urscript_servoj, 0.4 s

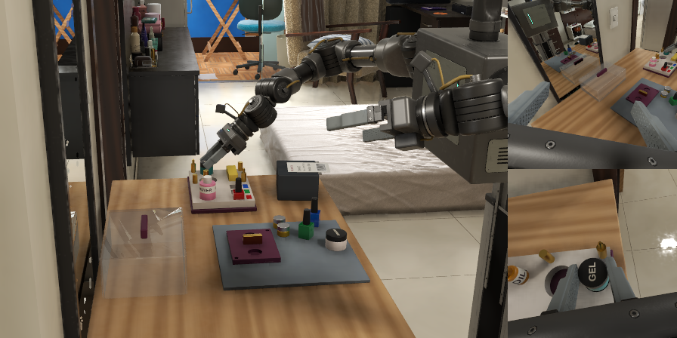R joints 66 69 -86 104 -24 -28 -81, 615 -442 903, 74 7 -66, 9 -100 0, 36. L joints 19 72 33 126 -70 17 -106, 460 394 1244, 71 -62 -32, -70 -61 -38, 110. Torso joints 743. Base. Camera 801 1455 1577, -16 -93 -34, -99 16 1
servoj([1.1456, 1.2063, -1.5038, 1.8067, -0.4188, -0.4956, -1.4221]) # right
rq_move(173) # right
servoj([0.3263, 1.2605, 0.5846, 2.2007, -1.2214, 0.2996, -1.8441]) # left
rq_move(0) # left
set_torso([0.743])
set_base([0.000, 0.000, 0.0000])

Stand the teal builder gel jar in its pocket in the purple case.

servoj([1.1106, 1.1937, -1.5135, 1.7833, -0.3668, -0.4943, -1.4504]) # right
rq_move(186) # right
servoj([0.3259, 1.2601, 0.5855, 2.2007, -1.2219, 0.2998, -1.8444]) # left
